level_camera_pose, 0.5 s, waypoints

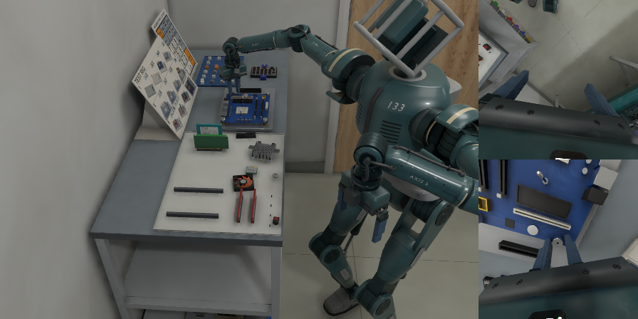R -64 1013 1785, 0 100 0, -90 0 -43, 26. L 250 802 775, 0 100 0, 50 0 -87, 110. Base. Camera 1916, -3 62 79, 100 4 0
R484753696500600500410500457026 L563700444500600500550500413110 B500500500

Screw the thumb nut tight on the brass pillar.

R484753696500600500424500435013
